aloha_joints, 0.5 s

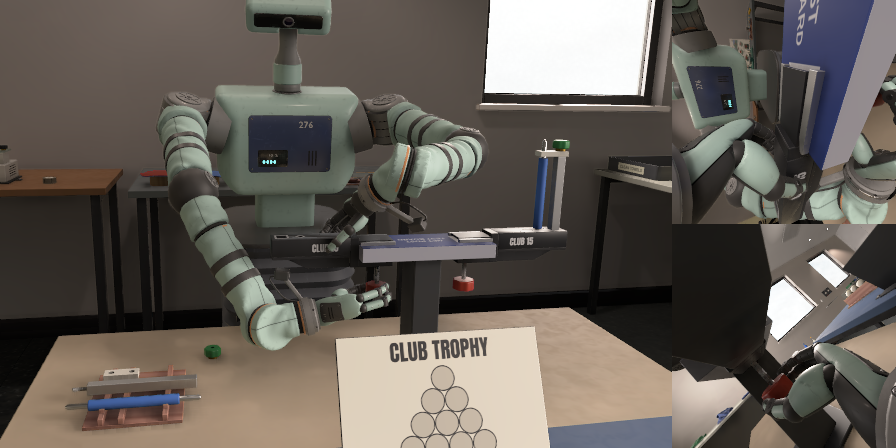R joints 81 13 -124 46 45 84 93, 500 103 135, -57 81 14, 82 56 14, 33, tips 14 17 104, 18 63 105, 3 62 106. L joints 84 36 -65 67 -83 113 -5, 494 19 221, 0 -67 -75, 100 -1 0, 34, tips 13 -13 105, 16 -59 105, 4 -60 105. Torso joints 219. Base. Camera 1562 -181 498, -96 19 -22, 19 98 2
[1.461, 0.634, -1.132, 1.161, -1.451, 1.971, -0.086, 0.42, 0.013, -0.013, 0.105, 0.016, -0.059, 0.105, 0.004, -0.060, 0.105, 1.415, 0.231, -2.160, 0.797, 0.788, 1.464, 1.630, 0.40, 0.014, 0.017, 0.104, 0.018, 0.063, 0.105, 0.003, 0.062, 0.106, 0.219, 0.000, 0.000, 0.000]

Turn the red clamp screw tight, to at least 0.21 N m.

[1.461, 0.641, -1.130, 1.169, -1.450, 1.972, -0.085, 0.24, 0.016, -0.048, 0.093, 0.017, -0.038, 0.098, 0.004, -0.048, 0.100, 1.236, 0.445, -1.804, 1.394, 1.431, 1.125, 0.785, 0.48, 0.014, 0.014, 0.105, 0.018, 0.067, 0.105, 0.003, 0.065, 0.106, 0.218, 0.000, 0.000, 0.000]
